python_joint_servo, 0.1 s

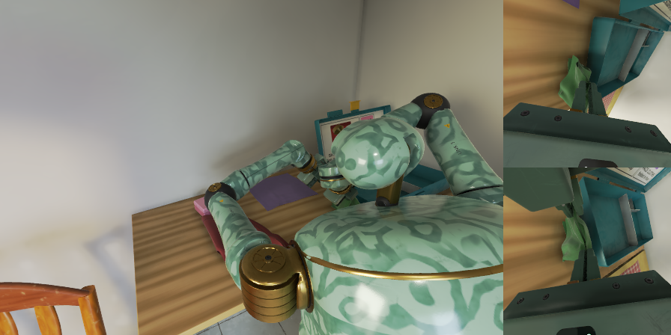R joints 157 7 -113 122 -124 120 -138, 501 -111 106, 51 -53 -68, 13 -73 67, 3. L joints 114 18 -75 91 122 -75 100, 583 -90 105, 2 -67 -74, 12 -73 67, 7. Torso joints 87. Base. Camera -150 305 544, 91 -14 -40, -18 -98 -8
right.servo_j([2.747, 0.122, -1.968, 2.136, -2.165, 2.097, -2.409])
right.gripper.move(0.003)
left.servo_j([1.983, 0.306, -1.317, 1.586, 2.128, -1.309, 1.751])
left.gripper.move(0.007)
torso.move(0.087)
base.move(0.000, 0.000, 0.000)

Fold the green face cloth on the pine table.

right.servo_j([2.731, 0.067, -1.954, 2.099, -2.154, 2.102, -2.393])
right.gripper.move(0.000)
left.servo_j([1.969, 0.359, -1.314, 1.636, 2.133, -1.311, 1.746])
